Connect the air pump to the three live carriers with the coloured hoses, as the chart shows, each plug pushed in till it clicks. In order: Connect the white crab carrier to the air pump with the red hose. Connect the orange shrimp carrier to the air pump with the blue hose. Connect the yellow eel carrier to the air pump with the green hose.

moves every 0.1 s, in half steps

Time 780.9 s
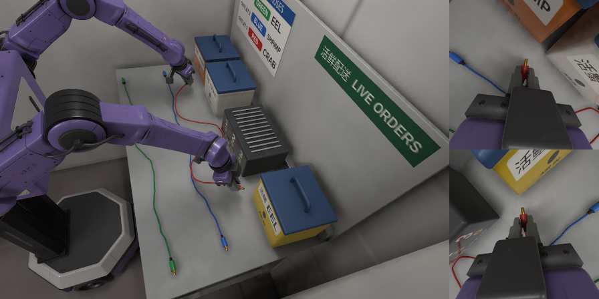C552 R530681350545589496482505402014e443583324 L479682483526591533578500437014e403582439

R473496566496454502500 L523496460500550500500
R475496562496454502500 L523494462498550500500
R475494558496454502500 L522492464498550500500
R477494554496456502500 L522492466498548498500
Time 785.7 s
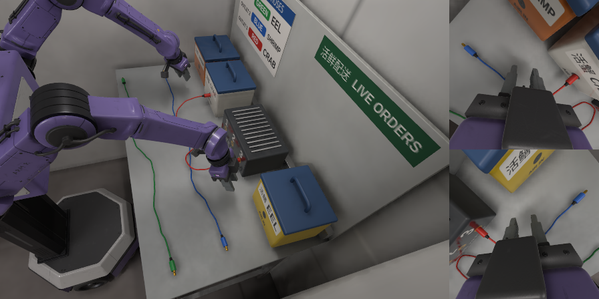C552 R526674346539591488472500404029e440579322 L473674483524591535583500444030e398575436

R489522408498548500500e496498506 L435518561500450500500
R489524410498548500500e500504506 L439518557502450502500
R489520416498550500500e504506506 L445514555502450502500
R489518420498550498500 L447514551500450502500
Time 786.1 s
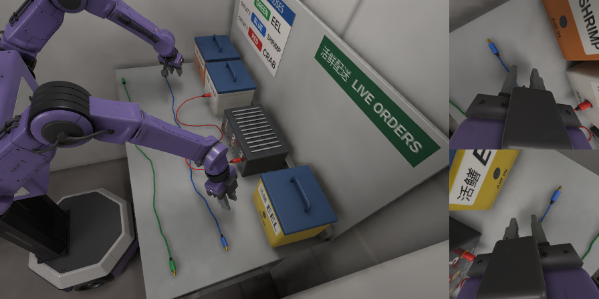C552 R524678330534591477444500417029e440579323 L461678494511591541596500473030e400576435

R491514426498550498500 L451512547500450500500
R493514430500548498500 L453512543500450500500
R495510436500548500500 L455510541502450500500
R497510438500548500500 L457510539500450500500
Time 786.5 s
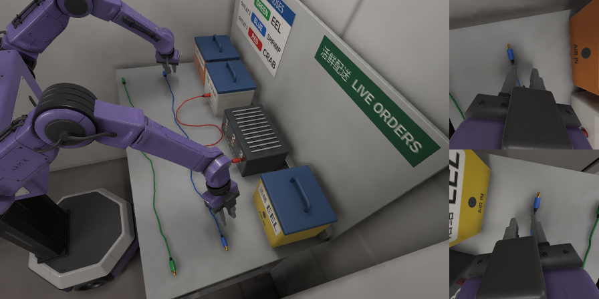C552 R523680318526591468423500437029e441581324 L453680502499591542600500502030e402579435

R497508440498546500500 L457510537500452500500
R497508444498544500500 L460508535500454500500
R497506456498536500500 L466508530500462500500
R498504468500528498500 L476504522500472500500
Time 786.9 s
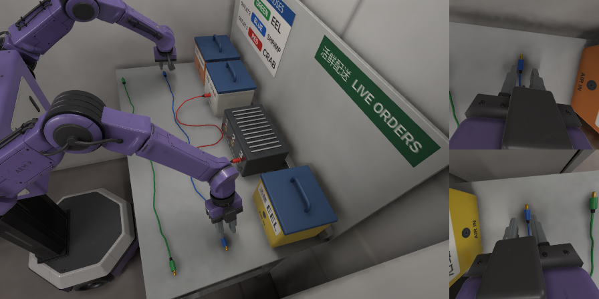C552 R522681308517591461409499458029e444584323 L447681508488591540596500528030e404583437

R498502480 L486504512500484500500
L494500506
R498500496500502500500
hold
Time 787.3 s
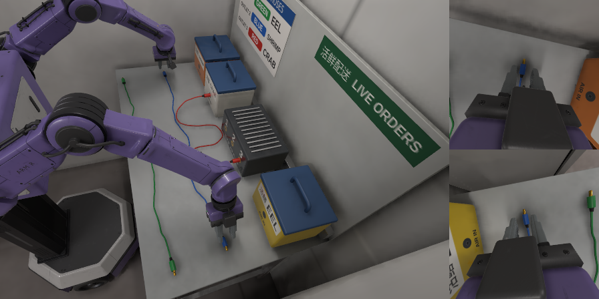C552 R522682306515591460406500465029e444584323 L445682509486591539594500535030e405584438

R500500500
L500500500
R500508502 L500510500
R498526502500498500500 L498526500
R498544502500496500500 L498544500
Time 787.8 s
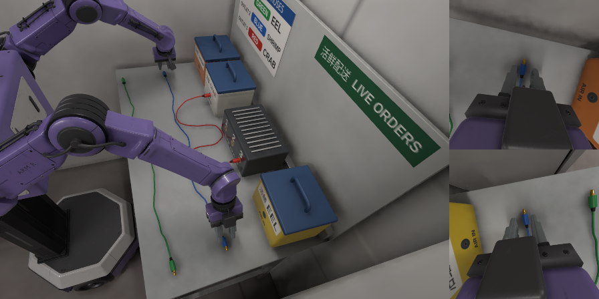C552 R522684306515591460407500464029e445585323 L445684509486591539594500535030e405585438

R498558502 L498558500500498502500
R500556502 L500556500
R500548500500498500500 L500548500
R500532500 L500532500
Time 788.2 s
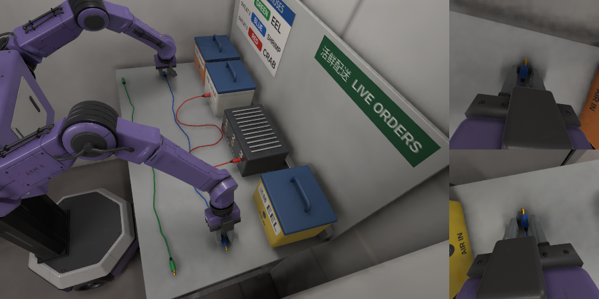C552 R522693306515591461407500463029e447590325 L445693509484591539593501536030e408590439

hold
hold
hold
R500500500500500500470 L500500500500500500470
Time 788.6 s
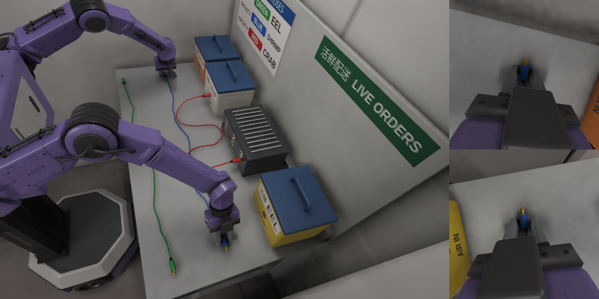C552 R522694306516591461407500463027e448591325 L445694509485591539593500536028e409592440

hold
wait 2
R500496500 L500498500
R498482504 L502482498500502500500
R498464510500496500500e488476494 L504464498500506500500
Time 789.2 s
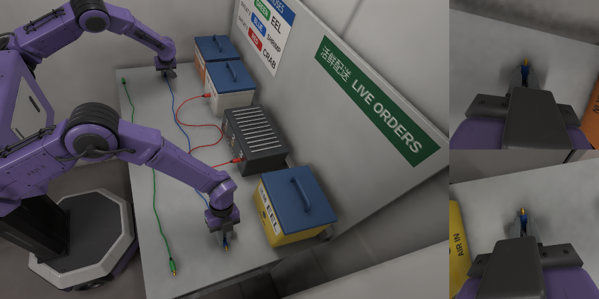C552 R522693306516591461407500463014e447591325 L445694509485591539593501535014e409591439

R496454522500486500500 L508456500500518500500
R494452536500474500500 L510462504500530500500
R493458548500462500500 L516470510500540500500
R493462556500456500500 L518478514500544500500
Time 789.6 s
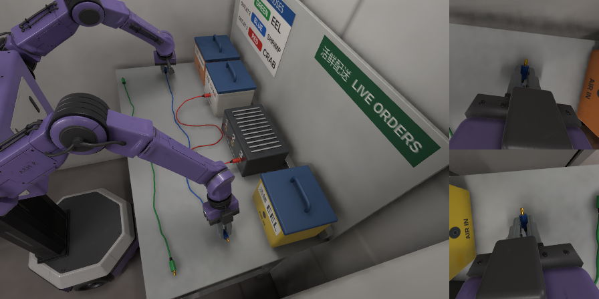C552 R521686311520591463412500452016e444585325 L447687510490591541598500522016e406586439

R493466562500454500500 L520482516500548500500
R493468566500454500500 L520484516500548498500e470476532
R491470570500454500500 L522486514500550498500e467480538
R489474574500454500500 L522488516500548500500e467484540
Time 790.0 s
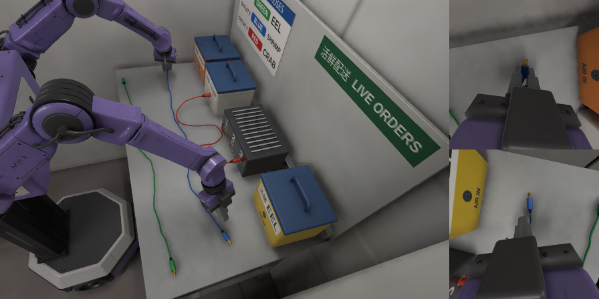C552 R520681322530591470428500430000e439579326 L450684512502591542600500495014e401582444

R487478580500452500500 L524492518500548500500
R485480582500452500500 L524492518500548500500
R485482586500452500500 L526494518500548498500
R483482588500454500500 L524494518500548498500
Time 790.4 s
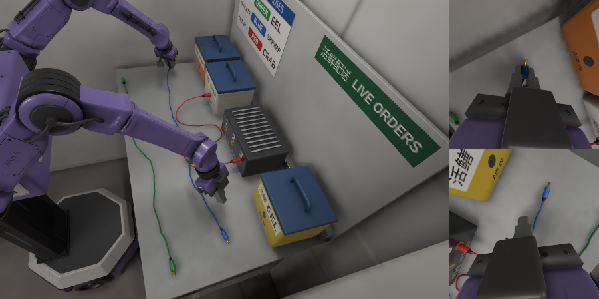C552 R518677335537590479450500413000e434575327 L454683515513591540594500467014e396581451

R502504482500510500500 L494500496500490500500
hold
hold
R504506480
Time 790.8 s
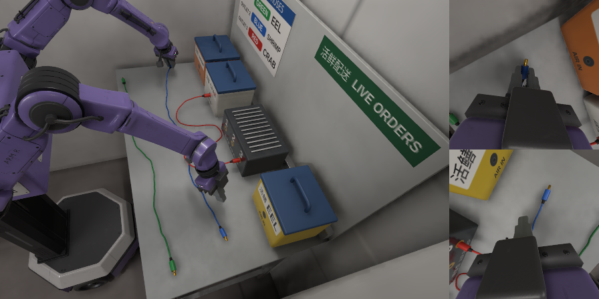C552 R518677334536590477447500415000e435576327 L453683515512591540596500470014e397581450

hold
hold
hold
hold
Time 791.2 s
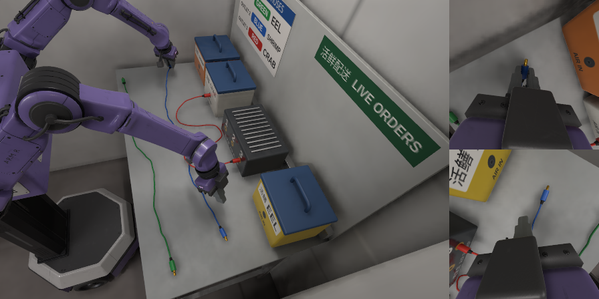C552 R518677334536590477446500416000e435576327 L453683515512591540596500471014e397581450

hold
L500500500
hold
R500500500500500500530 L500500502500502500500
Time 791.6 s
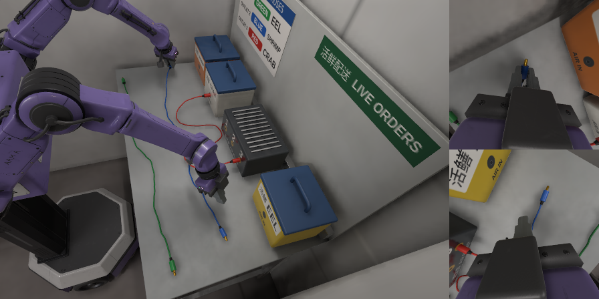C552 R518677333536590477446500416000e435576327 L453683515512591540596500471014e397581450

R500502494500504500500 L506498502500508500500
R502502488500508500500 L510496504500518500500
R502504482500514500500 L516496508500528500500
R502504478500518500500 L520496512500538500500
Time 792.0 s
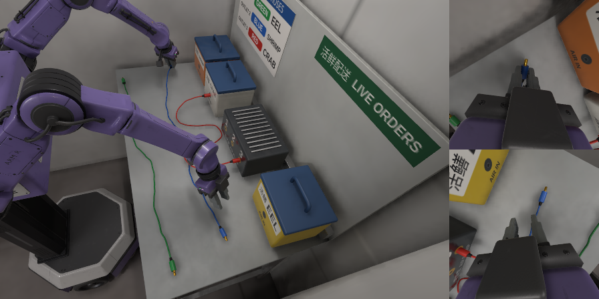C552 R518678332535590476443500418030e435576328 L455683516515591539593501464014e396581452

R504506470500522500500 L522496514500544500500
R504506464500526500500 L524496514500546498500
R505508462500528500500 L526494514500548498500
R505508460500530500500 L526494512500548498500
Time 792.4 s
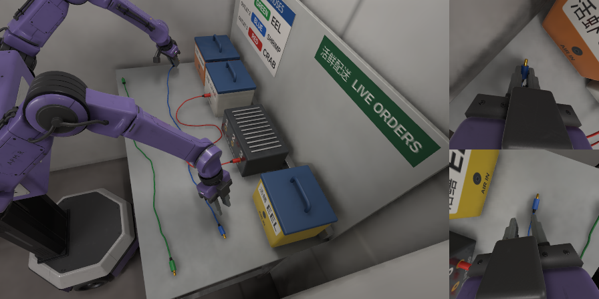C552 R519679326531590471432500426030e437578328 L459682518524591534581500441014e390583460

R507506460500530500500e516514492 L526494514500548500500
R505508460500530500500 L524494514500548500500
R505508460500530500500 L524496514500548500500
R505506462500528500500 L524494512500548498500
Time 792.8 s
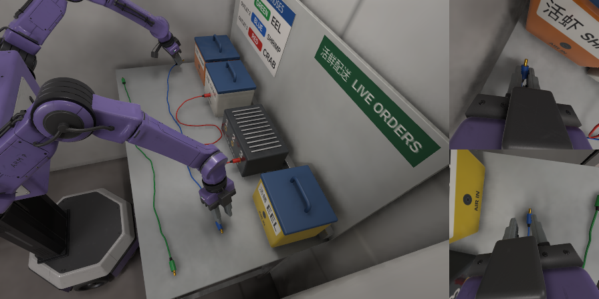C552 R520680320526590466421500439030e439580327 L463681520533591526561501421014e384587469

R504506468500526500500 L524494512500546498500
R504504474500522500500 L520494512500542498500
R502504480500516500500 L516496510500534500500
R502504486500510500500 L510496506500526500500
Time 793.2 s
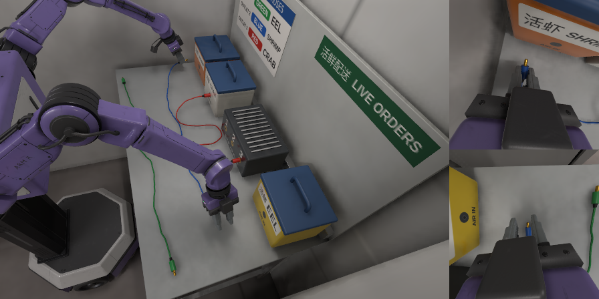C552 R520681315521591463413500451030e441582327 L466681522539591517540500408014e379594476

R500502490500506500500 L506498504
hold
L500500500
hold
hold
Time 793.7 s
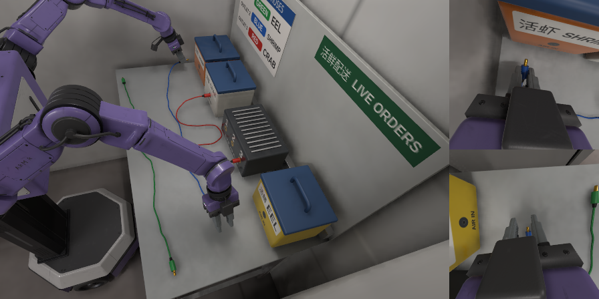C552 R520681314520591463412500453030e441583326 L467681523539591515534500406014e379596477

hold
R490502516500502500500
R482508534500504500500
R469518556500506500500
R463528565500508500500
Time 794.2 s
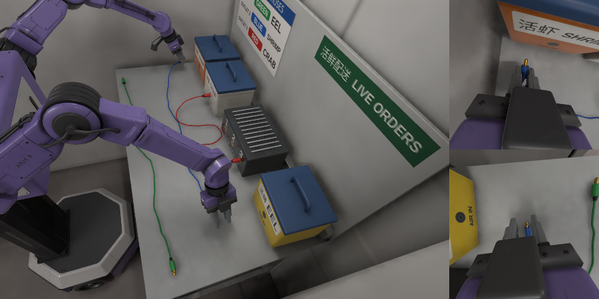C552 R518683318519591462411500455030e440583329 L467680522539591515534500406014e379596477

R469544554
R482556532500504500500
R494556510
R500544502
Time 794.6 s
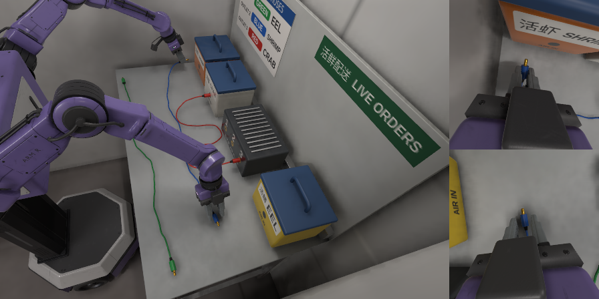C552 R514691325518590461410500457030e440588335 L467681523539591514534500406014e379596477

R500526500
hold
hold
hold
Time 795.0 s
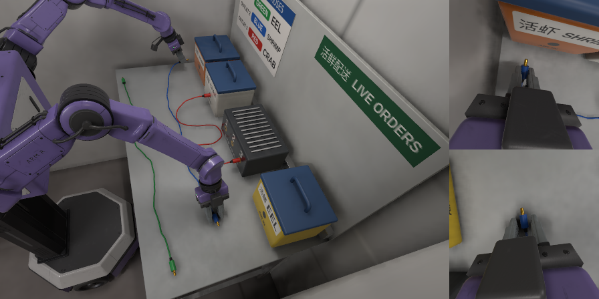C552 R514694325518590462410500457030e441589336 L467681523539591514534500406014e379596477

R500500500500500500470
hold
R500500500
hold
R500498500
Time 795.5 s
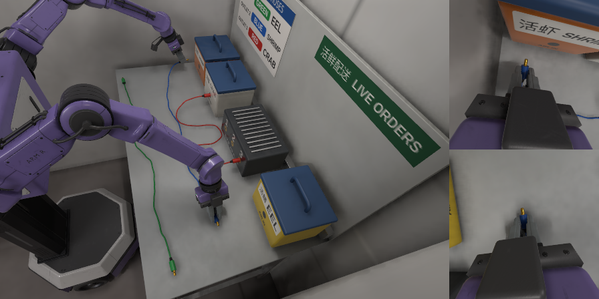C552 R514694325518590461410500457014e441590336 L467681523539591515534500406014e379596477

R498482504
R498462510500496500500
R500450528500484500500
R501448546500472500500
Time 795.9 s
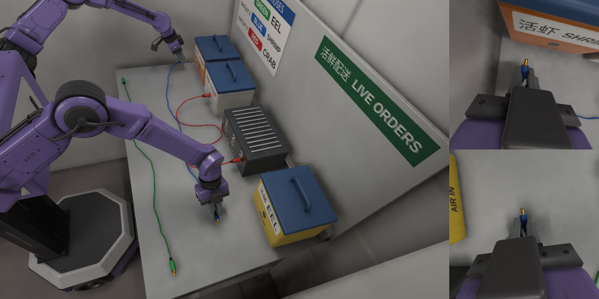C552 R514689327519590462411500455014e439587336 L467681523539591515534500406014e379596477

R503452560500460500500e480466492
R505456568500454500500e486466480
R503460574500452500500e488468478
R501462578500450500500e486474488
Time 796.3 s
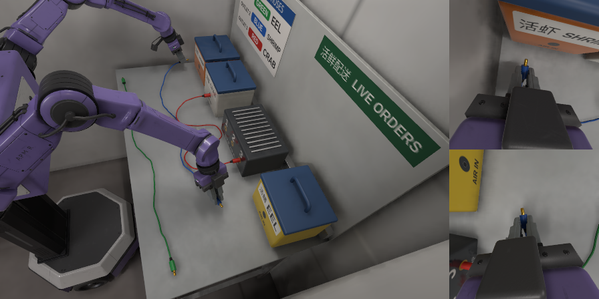C552 R515682337528590468424500435014e436581334 L467681523539591514534500406014e379596477

R495466586500450500500
R489472592500450500500
R483480602500452500500
R477486606502452500500
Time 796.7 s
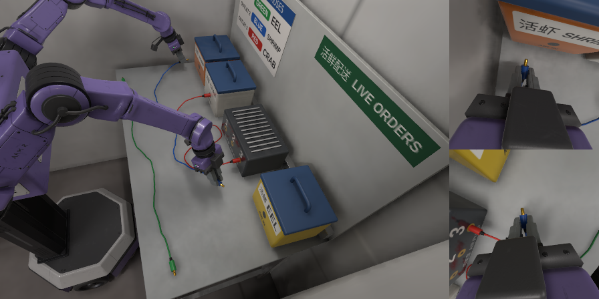C552 R513677352536590476446500416014e433578335 L467681523539591515534500406014e379596477

R479492606502450502500
R481498598502450502500
R491502588500450500500
R499506576500452500500
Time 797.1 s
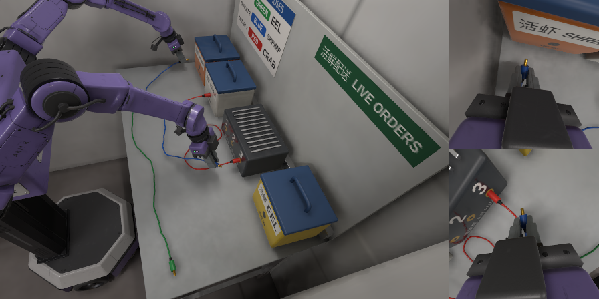C552 R510676369540591488472500404014e431578336 L467681523539591515534500406014e379596477

R505510566500450500500
R511510558502450500500e530518480
R515512552502450500500e536520474
R519512546502452500500e538524473
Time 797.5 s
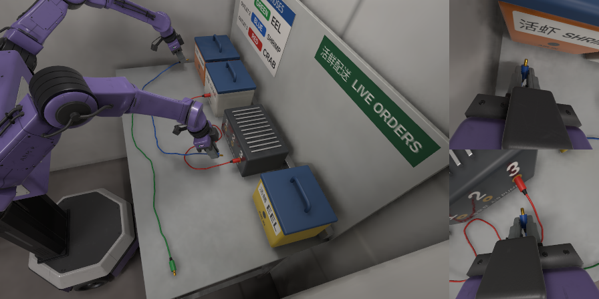C552 R512678380542591500500500400014e435581334 L467681523539591514534500406014e379596477

R519512544500452500500e538526475
R517512542500456500500e536530476
R514510534500464500500
R510508524502472498500
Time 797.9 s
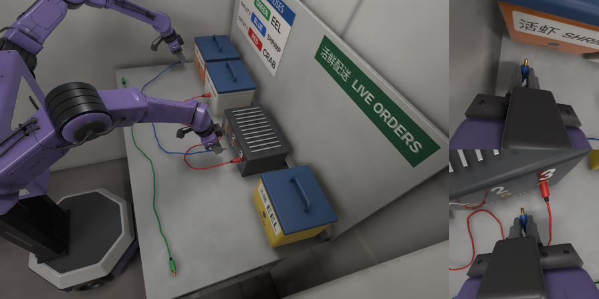C552 R515680387540591510526500403014e442586330 L467681523539591515534500406014e379596477

R508504514
hold
R500500502500498500500
hold
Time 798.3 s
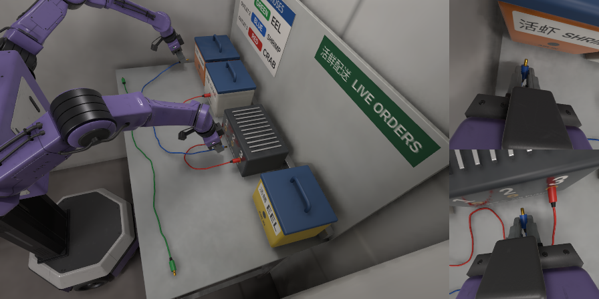C552 R516680389540590514533500405014e443587329 L467681523539591515534500406014e379596477

hold
hold
R500502506 L514502484498500502500
R502506516 L528506468498500506500
R506510524 L547510453498500508500
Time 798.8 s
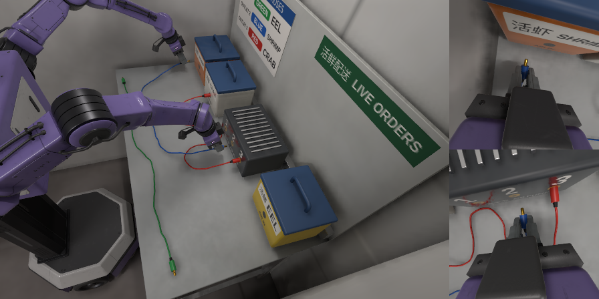C552 R516681390540591514533500405014e443588330 L470681520538591514534500406014e381596477

R512512526 L557512447498502510500
R520508522 L557510459
R522504516 L552506479498500506500
R526500512 L542502497498500502500
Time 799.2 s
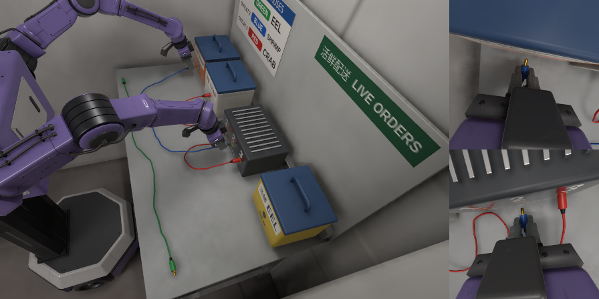C552 R519682393540591514532500405014e445592333 L479683514534593513534500406014e390599472

R528500510 L536500506
R528500510 L530500510
R528500510 L530498508
R528500510 L532498512
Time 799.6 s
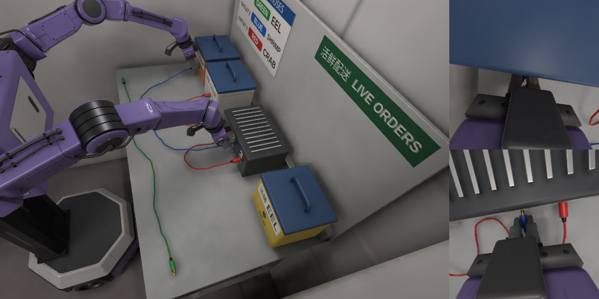C552 R522682395540591514532500405014e447597334 L482683515533594511533500406014e395605470

R532500512 L536500515
R528500510 L534500514
R524500510502498498500
R520502506 L530502510
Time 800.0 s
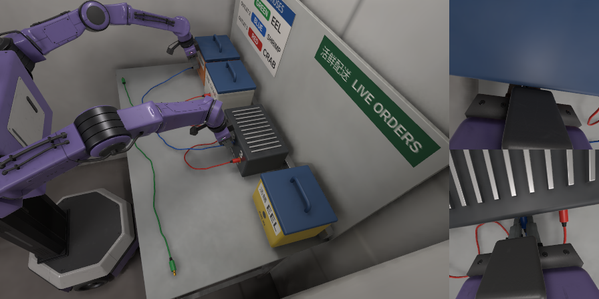C552 R524682395539591513533500406014e448602335 L484682515532594511533500406014e398610469

hold
hold
hold
hold
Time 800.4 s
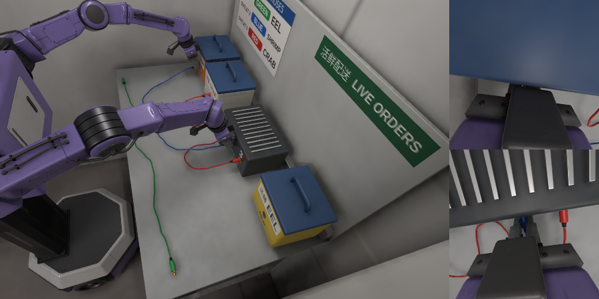C552 R524682395539591514533500406014e448602334 L485682515533594511533500406014e398610469

R508500502 L510502504
R500498500500500498516 L498500500500498500516
R498498500 L496500500
hold
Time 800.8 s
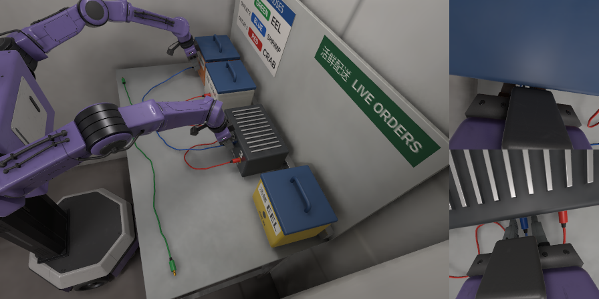C552 R525682395539591514533500406030e448599334 L485682515534594511533500406030e396607470

hold
R498496498 L498496500
R492484498 L490482498
R484468492500502500500 L480464496502496500500e472460510
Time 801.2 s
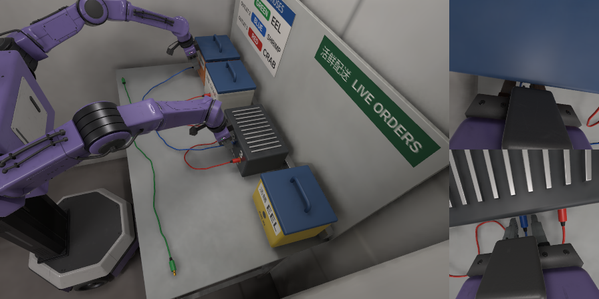C552 R524681395540591514533500406030e447598334 L484681515533594512534500406031e396605470

R472456472500510500500 L462458490502488500500e458436507
R463454444500520500500 L444464483502476498500
R457462413500532500500 L428482475502464500500
R453470389500540500500e450410465 L420496473502456500500
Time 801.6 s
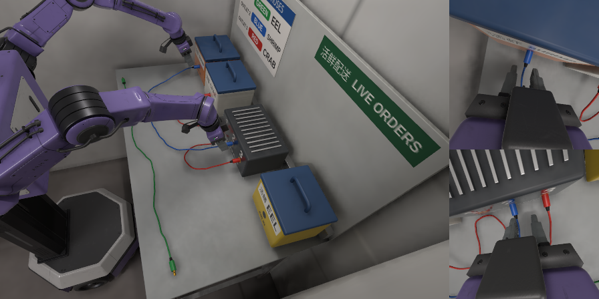C552 R518674386541591509522500402030e442586330 L475676512532593518547501412031e388593470

R452476377500546500500 L414504471502452500500
R452480371500548500500 L412506473502450500500
R452484371500550502500 L410506473502448500500
R452490371500550502500 L410506475502448500500
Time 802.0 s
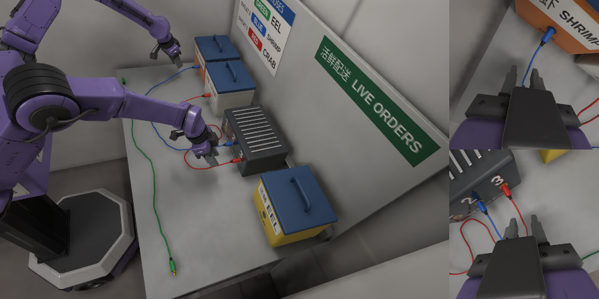C552 R510670365543590498495501400030e433573326 L460677508526593527570501429031e384580462

R454496371500550502500 L410508475502448500500
R456502371498550500500 L410508475502448500500
R458508369498550500500e462470491 L410506473502450500500
R460514371498550500500e470478492 L408506473502450500500
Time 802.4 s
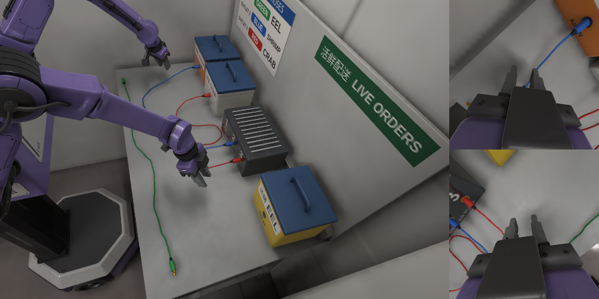C552 R503671344541590487468500405030e424566324 L445678503518592535588501452031e386571450

R460520371500550502500e478484492 L408506473502450500500
R462524373500550502500e482490498 L410506471502448500500
R462524375500548502500e488494502 L410506471502448500500
R462524379498548500500e494496502 L410508471502448500500
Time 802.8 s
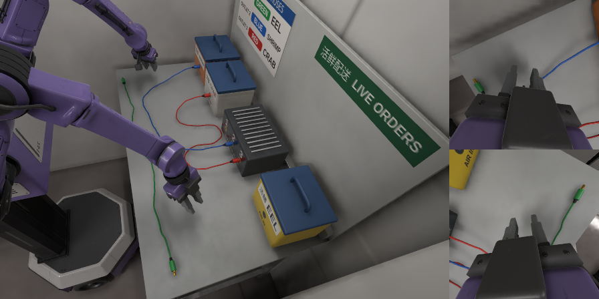C552 R496674323535591476443501418030e421564323 L430679499507591540598501480031e387567437

R462522381498548500500e500500502 L410508471502450500500
R464522385498550500500 L410508471502450500500
R463522391500550500500 L410506469502450500500
R465520398500548500500 L410508469502450500500
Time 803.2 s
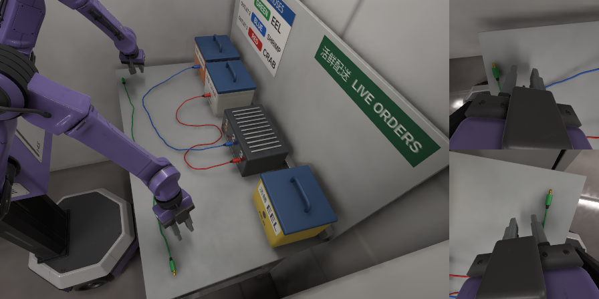C552 R490678305527591467422500437030e421564323 L415680494496591541600500509031e389565427

R465518404500546500500 L412508469502450500500
R467516410498544500500 L416506471502452500500
R473514428498536500500 L432504475500460500500
R481510446498526500500 L448504481500472500500
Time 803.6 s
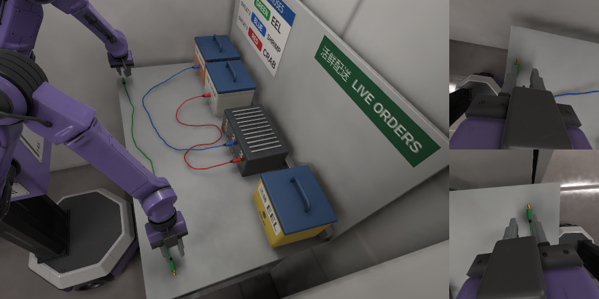C552 R485681290518591462409500458030e424565322 L402681489486591540594499534031e390565420

R488506470500516500500 L470502490500484502500
R494502486 L484502496500492502500
hold
hold
hold
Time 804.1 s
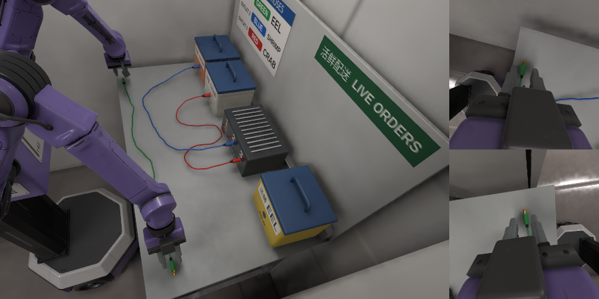C552 R484682288516591461407500462030e425565322 L400682488483591539592500539031e390565419

R498516500 L500518500
R498534502500498502500 L500534500
R498554502 L500552500
R500560502500498500500 L502560500
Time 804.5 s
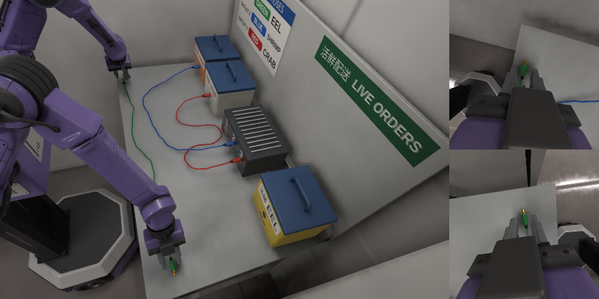C552 R484686288516591461408500462030e428568323 L399686488483591539592500539031e393568421

R500554500 L500554500
R500540500 L500542500
R500524500 L498524500
hold
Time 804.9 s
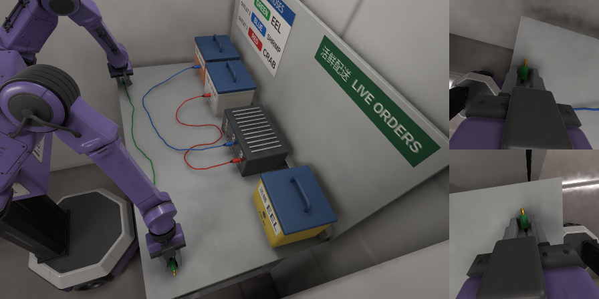C552 R484694288516591461408500461030e433573326 L400694488483590539592500539031e399573423

hold
hold
R500500500500500500470 L500500500500502500470
hold
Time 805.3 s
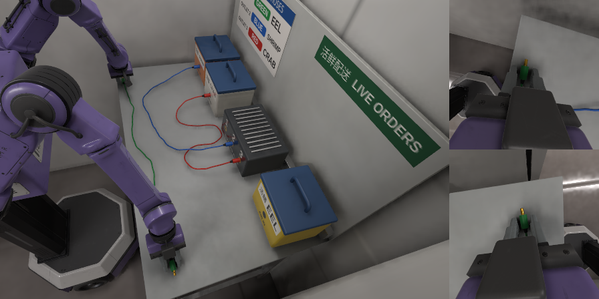C552 R484694288516591461408500461015e433573326 L400694488483590539592500539029e399573423

hold
hold
R498496500 L500498498
R498482502500498500500e488486490 L504480494
